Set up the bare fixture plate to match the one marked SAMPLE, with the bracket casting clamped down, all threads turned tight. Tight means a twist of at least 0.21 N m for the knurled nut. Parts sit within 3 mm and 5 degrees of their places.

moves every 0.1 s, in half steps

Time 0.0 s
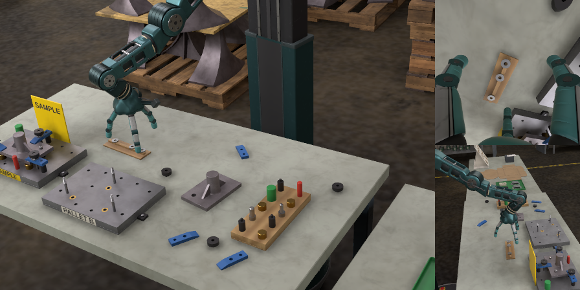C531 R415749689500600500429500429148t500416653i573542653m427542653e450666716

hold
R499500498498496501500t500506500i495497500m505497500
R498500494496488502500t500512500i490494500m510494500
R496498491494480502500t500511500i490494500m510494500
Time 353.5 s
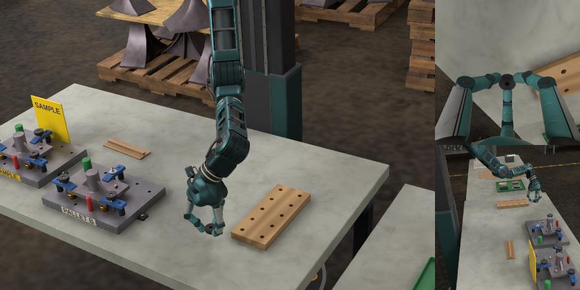C531 R477752573500600500600500499026t500478651i518510651m482511651e493681638

hold
hold
B496500500
B483500500
B468500500
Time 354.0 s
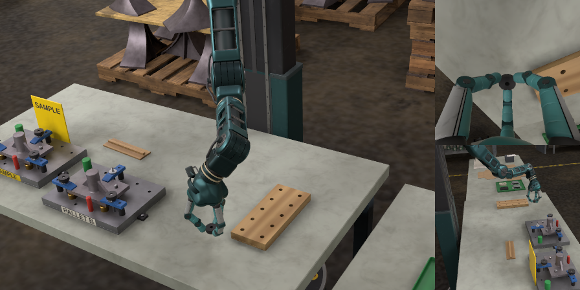C531 R477752575501600501600499499026t500478651i518510651m482511651e495681640

B458500500
B458500500
B468500500
R498502498
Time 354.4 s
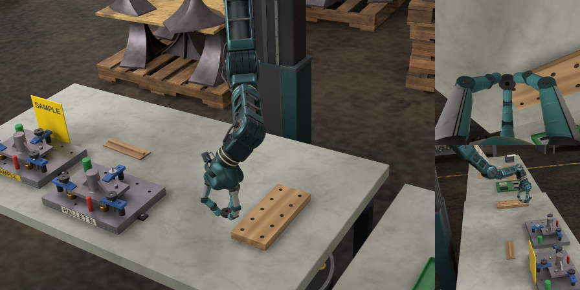C531 R488751590500600500600500499026t500478651i518510651m482511651e504681653

hold
hold
hold
hold
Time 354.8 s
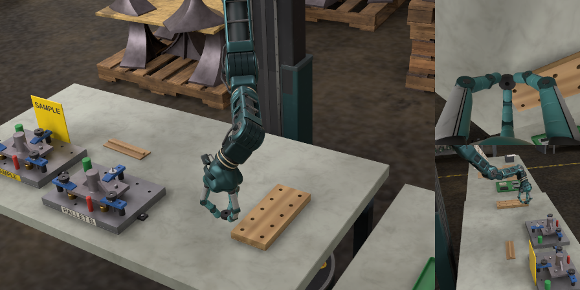C531 R486753588501600501600499499026t500478651i518510651m482511651e504681653

hold
hold
hold
hold
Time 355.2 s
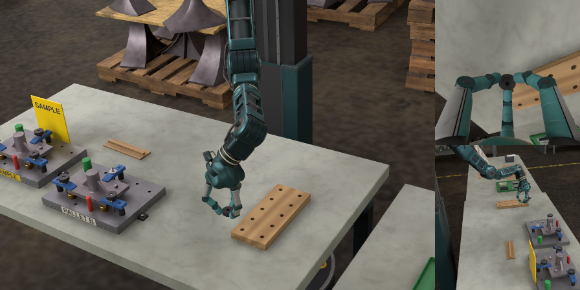C531 R488752590500600500600500499026t500478651i518510651m482511651e504681654

R477496509500498500500
R457486526500494500500
R434476546500490500500
R422470553500490500500
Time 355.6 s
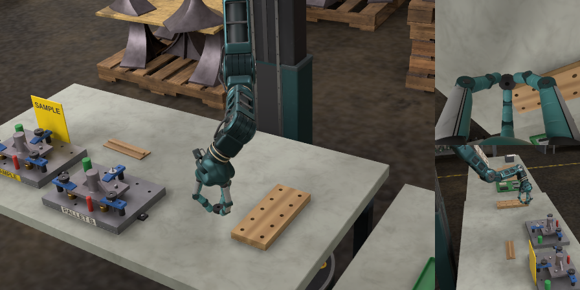C531 R480750593500600500600500503026t500478651i518510651m482511651e500686660

R408470558500488500500
R404472557500488500500
R404472557500486500500
R405470558500486500500
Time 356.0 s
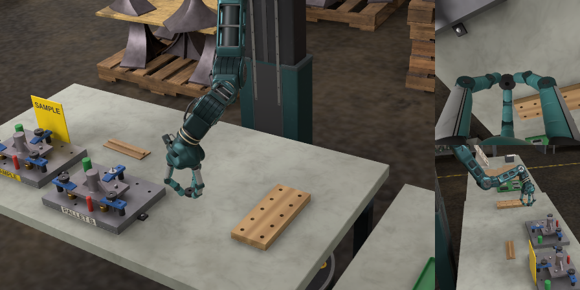C531 R461743605501600500599499512026t500478651i518510651m482511651e494692671

R405468560500488502500
R405468560500488502500i487493494m514493493
R405468558500488500500
R405470558502486500500
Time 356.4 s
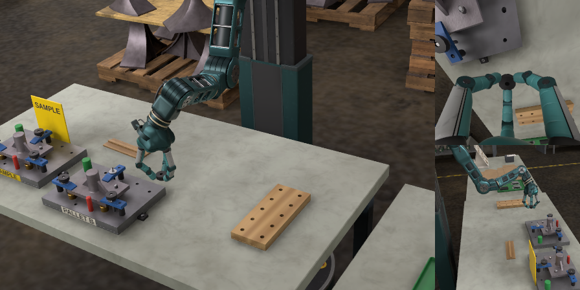C531 R441737618501600500598499520026t500478651i518510651m482511651e488694679

R405470558502486500500
R405468558500488502500
R405468558500488502500
R405470558500488502500
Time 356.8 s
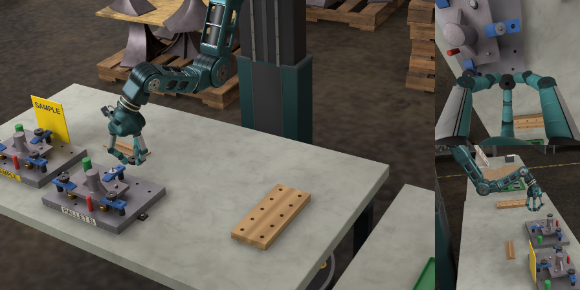C531 R422731630501600501596499529026t500478651i518510651m482511651e480694682

R408480556500488500500
R415490550500488500500
R442512536500492500500
R469526519
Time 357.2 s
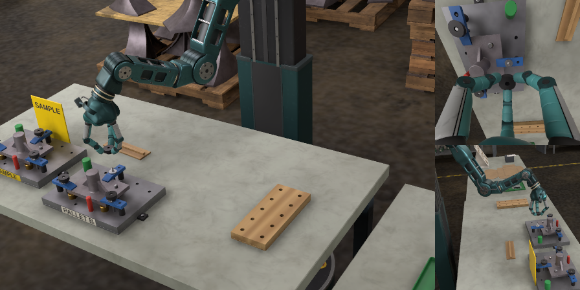C531 R405729640501600501593499537026t500478651i518510651m482511651e471691684

R492528508
R498520502500500502500
R502512500
R500508500
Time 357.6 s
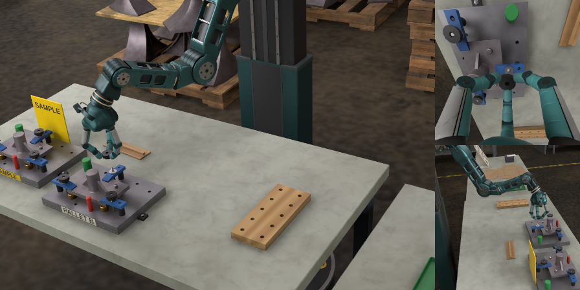C531 R404733641501600501593499537026t500478651i518510651m482511651e471692685

hold
R500502500
hold
hold
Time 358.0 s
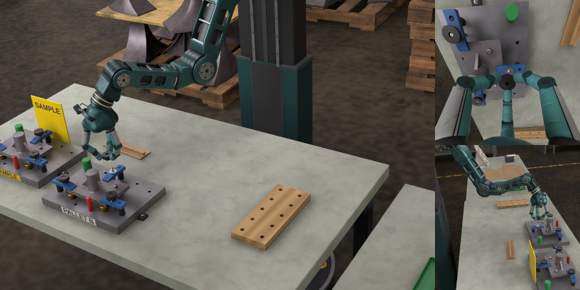C531 R404734641500600501593499537026t500478651i518510651m482511651e472692685

hold
R505514503
R509528504
R509534502
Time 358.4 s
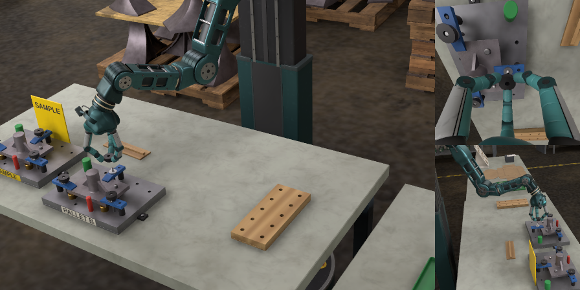C531 R405737642500600501593499537026t500478651i518510651m482511651e473693686

R504530501i486494493m514493493
R502528500i486494493m514493493
R500526500i486494494m514493493
R500518500i486494494m514493493
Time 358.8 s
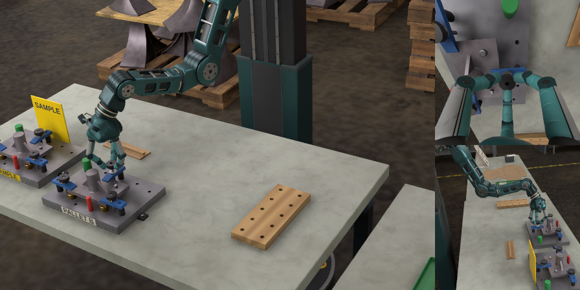C531 R405743642500600501593499537026t500478651i518510651m482511651e474693687

R500512500i486494494m514493493
R500506500i486494493m514493493
Ri486493493m514493493
Ri486493493m514493493
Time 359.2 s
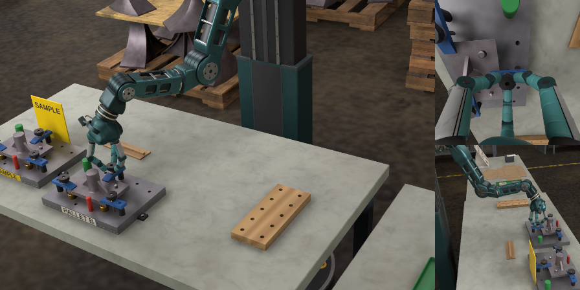C531 R405744642500600501593500537026t500478651i518510651m482511651e474693687

Ri486494493m514493493
R500502500500502500500i486494493m514493493
R500500498498520500500i486494493m514493493
R500498498498544500500i486494493m514493493
R502498498500576500500i486494493m514494493
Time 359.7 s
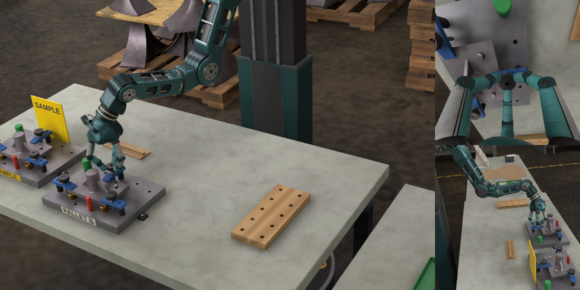C531 R405744642500600500597500523026t500478651i518510651m482511651e474693686

R502498498500602500500i486494493m514494493
R500498498500616500500i486494493m514494493
R500498498500620500500i486494493m514494493
R500498498502620500500i486494493m514494493
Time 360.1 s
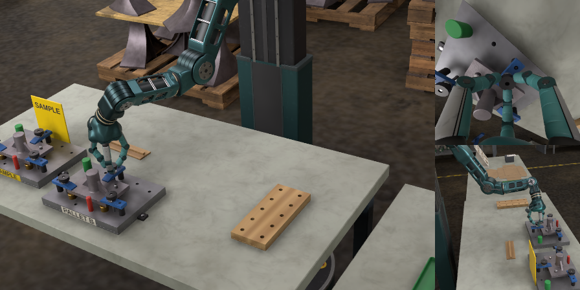C531 R405744642500600499586499450026t500478651i518510651m482511651e469688678

R500498498502618498500i486494493m514494493
R500498498502618498500i486494493m514494493
R500498498500620498500i486494493m514494493
R500498498500620500500i486494493m514494493
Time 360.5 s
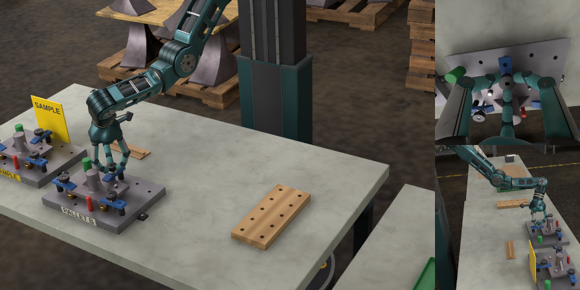C531 R405744642500600499520499402026t500478651i518510651m482510651e458676668

R500498500498618500500i486494493m514494493
R500498500496618501500i486494493m514494493
R500498500494620501500i486494493m514494493
R500498500494620499500i486494493m514494493
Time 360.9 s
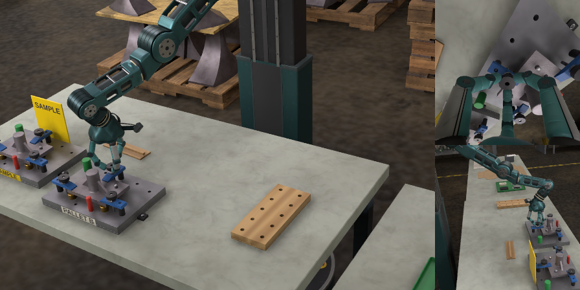C531 R405744642497600499441497419026t500478651i518510651m482511651e446663665

R500498500493618497500i486494493m514494493
R500498500497618495500i486494493m514494493
R500498500498618492500i486494493m514494493
R500498498499620494500t500509497i486494493m514494493
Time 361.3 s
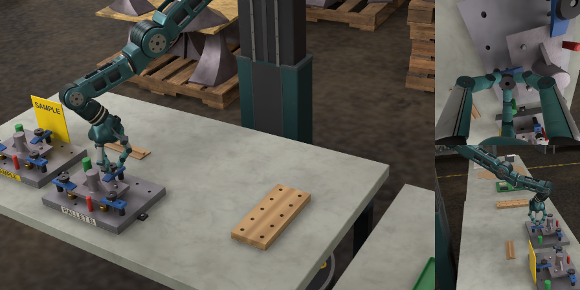C531 R405744642498600500401498489026t500478651i518510651m482511651e442663672

R500498500499620496500i486494493m515494493
R500498500498618498500i486494493m515494493
R500500500498618498500i486494493m515494493
R502500500498618500500i486494493m515494493
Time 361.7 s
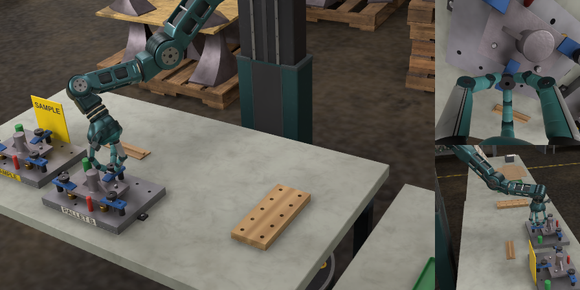C531 R405744642500600500426500567026t500478651i518510651m482511651e450678682

R502500500498618500500i486494493m515494493
R502500500500618500500i486494493m515494493
R502500500500618500500i486494493m515494493
R502500500500618502500i486494493m515494493
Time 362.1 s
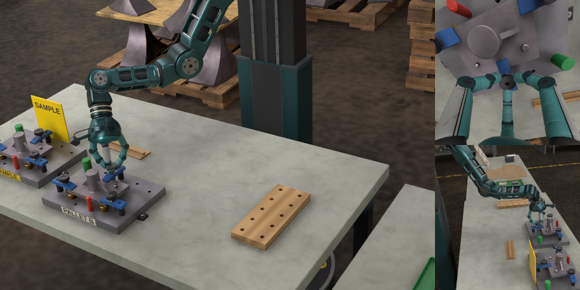C531 R405744642501600500500500600026t500478651i518510651m482511651e464689689

R502500500500616502500i486494493m515494493
R502500498500598502500i486494493m515494493
R502498498500574502500t500509496i486494493m514494493
R502498498500542502500i486494493m514494493
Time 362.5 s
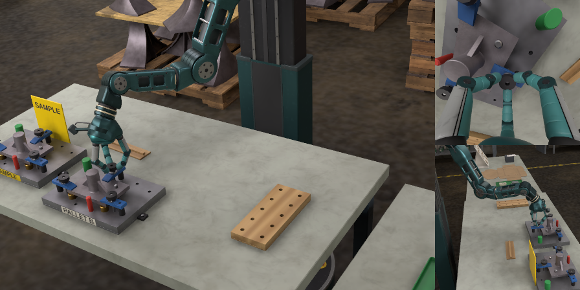C531 R405744642500600499564501577026t500478651i518511651m482511651e472694690

Ri485494493m514494493
Ri485494493m514494493
Ri485494493m514494493
Rt500507497i489495495m511496495
R500498498502498500500t500502499i496498498m504498498
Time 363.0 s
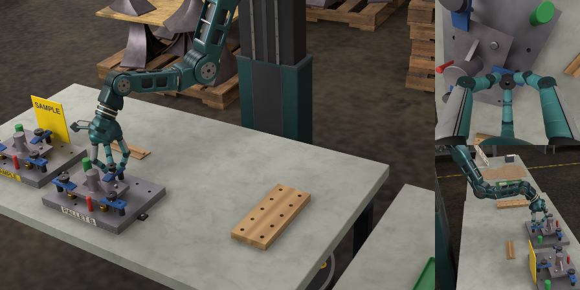C531 R405744642499600499569501572026t500478651i519511651m482511651e473694690

R500498498502492500500t500499500i501500500m499500500
R500498500502474500500t500499500m499501500
R500498500502452500500t500499500i501500500
R500500500502424500500t500499500
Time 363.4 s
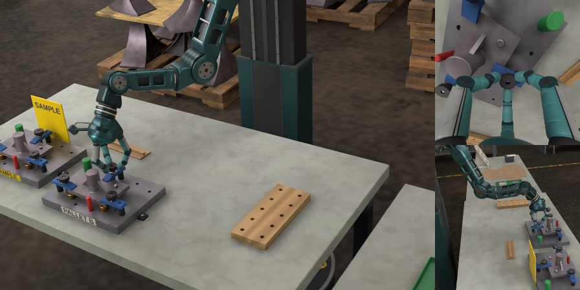C531 R405744642500600500551501586030t500477651i521512652m480511651e472693690

R500500500502398500500
R500500500500384500500
R498500500500382498500
R498500500500382498500i498499499
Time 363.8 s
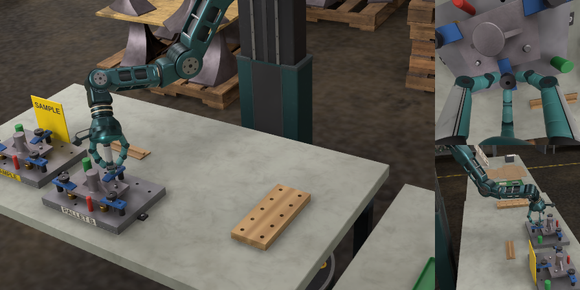C531 R405744642500600500473500596031t500476651i521512652m480511651e462688688

R498500498500382498500
R500500498500382500500
R500498500500382500500
R500498500500382500500
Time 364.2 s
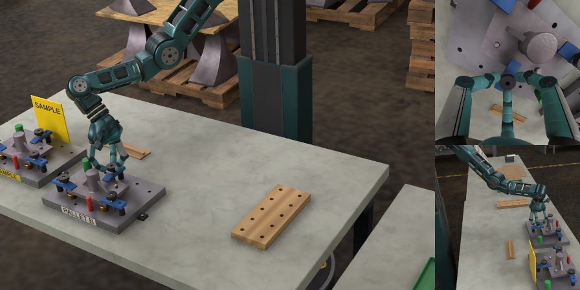C531 R405744642499600499411500545030t500476651i520512651m480512651e449676681

R500498500500382502500
R502500500501382504500
R502500500499382506500i501500500
R502498500499382506500
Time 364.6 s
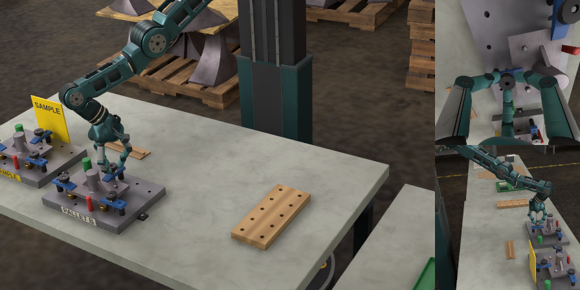C531 R405744642498600497407497464030t500476651i520512651m480512651e442662671

R502498500503382505500
R500500498507382503500
R500500498508382498500
R498500498506380499500
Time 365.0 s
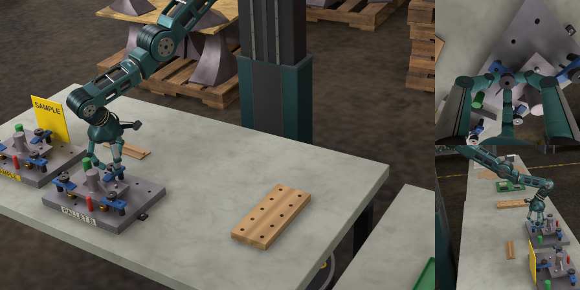C531 R405744642500600499464499407031t500476651i521512651m479512651e446663665

R500502498504380499500
R500502500500382502500
R500500500498382502500
R500500500499382504500
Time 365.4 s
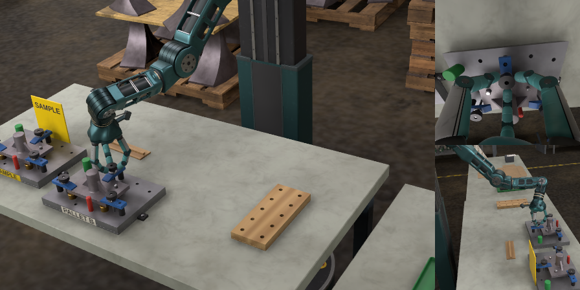C531 R405744642501600499545499411031t500475652i521512651m480512651e459678669

R500500500501382504500
R500502500500382502500t500502499
R500502500500382502500
R500500502498382502500t500501500
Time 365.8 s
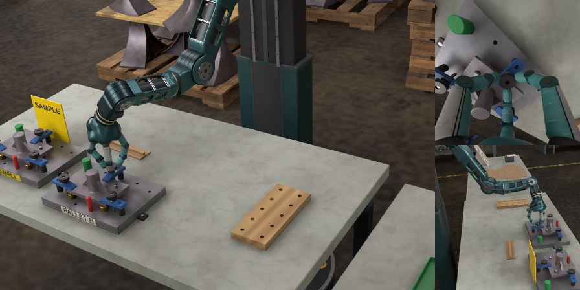C531 R405744641501600500597500474031t500476651i521512651m480512651e470689679

R500500502498386500500t500501500i499499500
R500500502498402500500
R500500502498426502500
R498500500500458502500
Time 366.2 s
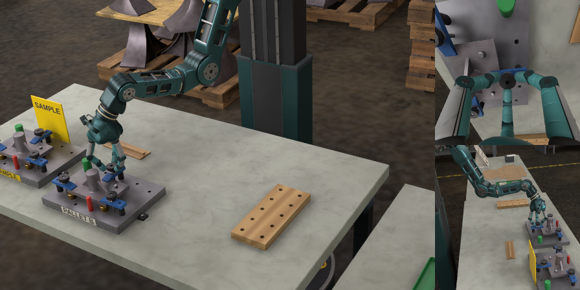C531 R405744642500600500593500536030t500476651i521512651m480512651e474693687

R500500500
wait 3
Rt500499500
R500500502
hold
hold
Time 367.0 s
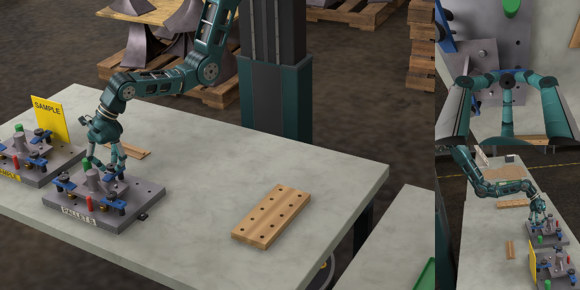C531 R405744642500600500592500538030t500476652i520512651m480512651e474694687

Rt500501500
hold
Rt500500501i500500501m500500501
R500500500500502500500t500503501i498499501m502499501
R500500500500506500500
R500500500500524500500t500505500i497498500m503498500
R502500500500546500500t500502499i498499499m502499499
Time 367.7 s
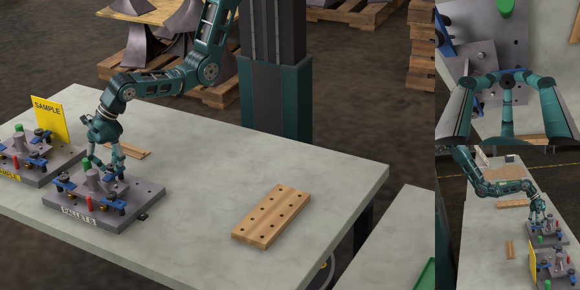C531 R405744642500600500596500527028t500478653i519511653m481511653e474693687

R502502500500576498500t500507497i492495496m508495496
R502502500500602498500t500512494i486492492m514492492
R502500500500616500500t500514494i484491492m516491492
R502500500502618500500
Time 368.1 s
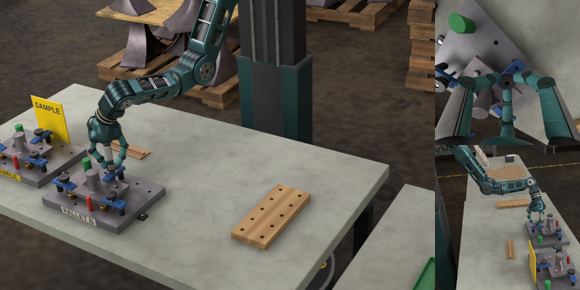C531 R405744642500600499591499458025t500478652i518510651m482510651e471690680

R500500500502618500500i486492493
R500500500502618500500
R500500500502618500500
R500500500500618500500
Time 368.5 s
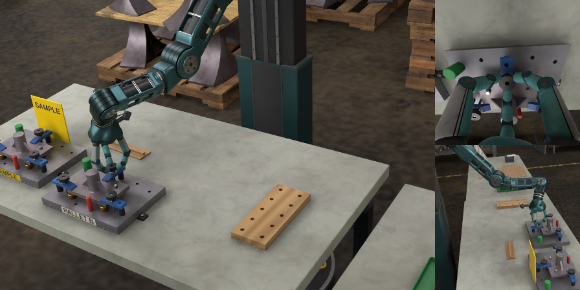C531 R405744642500600500539500408025t500478652i518510651m482510651e461679670

R500500500500618500500
R500498500498618500500
R502498502496616501500
R502500502494618501500
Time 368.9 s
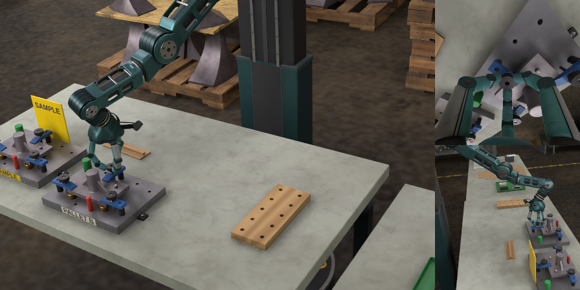C531 R405744642498600498449498414025t500479652i518510651m482511652e448665665

R502500502494618501500
R500498502496618499500
R500500502497618495500
R500500500500618492500
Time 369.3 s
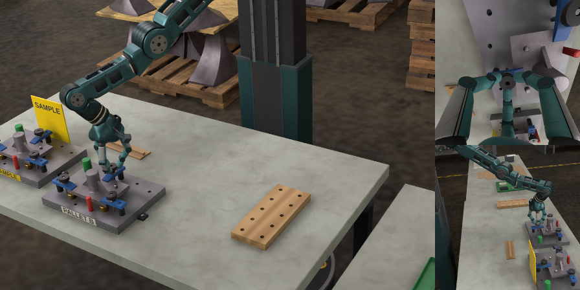C531 R405744642498600499402498480025t500479652i518511652m482511652e442663670

R500500500501618494500
R500500500499618496500
R502500502498618500500
R502500502500618500500
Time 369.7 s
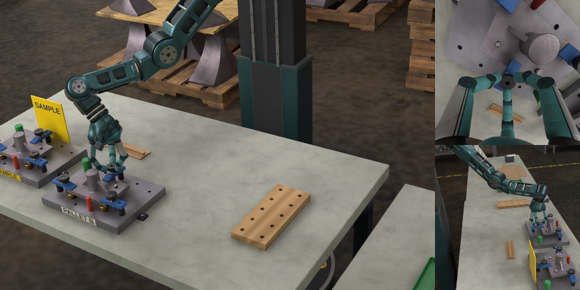C531 R405744642500600500419500559025t500479652i518511652m482510652e448675680

R502500500500618500500
R502500500498618500500
R502500502498618502500
R502500502500618502500
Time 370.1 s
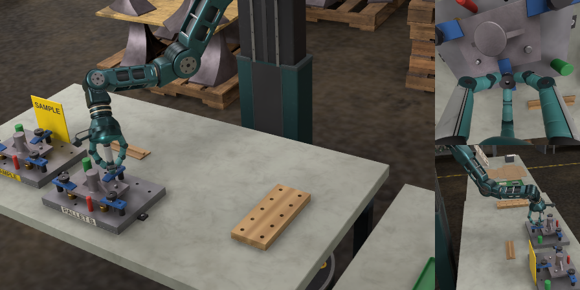C531 R405744642501600500489500599025t500479652i518511652m482510652e460687688

R502500500500620502500
R502500500500616502500
R502500500498598502500
R502500500500574502500
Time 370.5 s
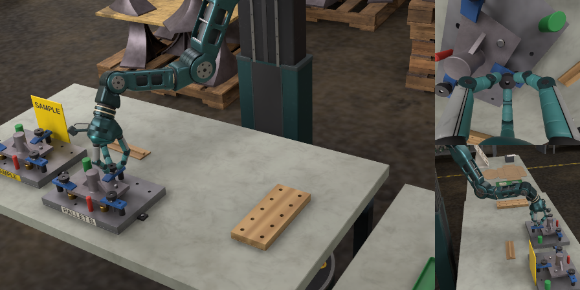C531 R405744642501600499560500580025t500479652i518511652m482510652e471693690

R502500500501542504500
hold
hold
hold
R500500500502498500500t500507497i492495497m507495497
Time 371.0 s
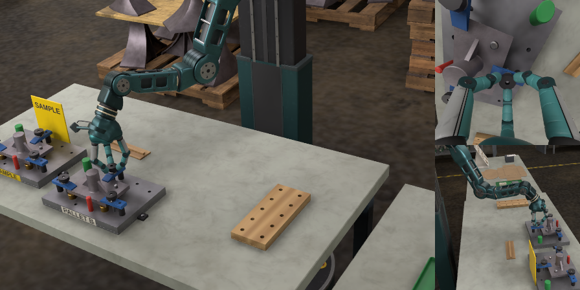C531 R405744642500600499569501572025t500479652i518511652m482510652e473694690

R500500500502492500500t500501500i499500500m501500500
R500500500500476502500t500499500i501500500m499500500
R502500500500454502500t500498500i501501500m499501500
R500500502500422500500t500498499i501501499m498501499
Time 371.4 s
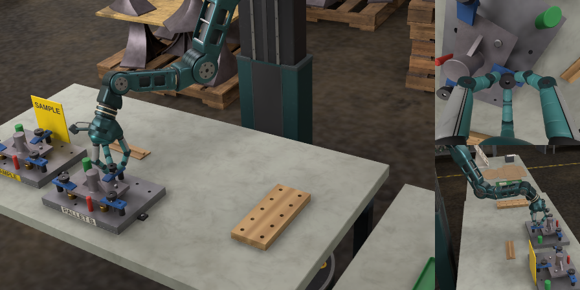C531 R405744642500600500556500583029t500476653i520512652m481511652e472693690

R498500500500398500500t500498500i502501500m497501500
R498500500500386500500t500499499i501501499
R498500498500382500500t500499500
R498498498500382500500
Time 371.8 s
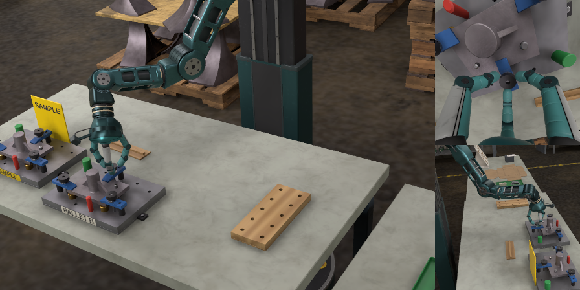C531 R405745642500600500483500599034t500474652i522513652m479512652e462688688

R498498498498382500500
R498498500500382500500i500500501
R498500500500382500500m499501500
R500498498500382500500i501500501
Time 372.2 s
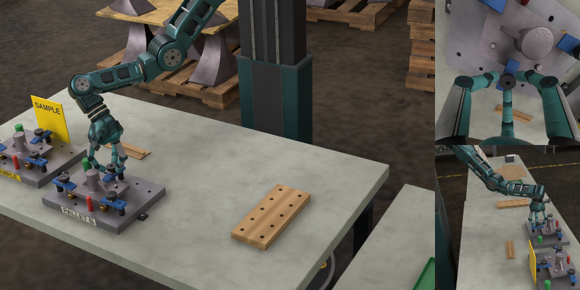C531 R405745642499600500416499554034t500474652i522513652m479512652e449676681

R502498498500382500500
R502498500499382504500
R502500500499382506500
R504500501501382506500
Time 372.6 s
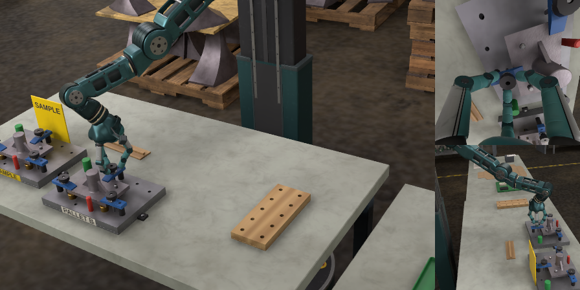C531 R405745642498600498404497473035t500474652i523513652m478513652e442663671

R502498500503382505500
R502500500504382501500
R500500498506382499500m499500501
R500502498506382499500
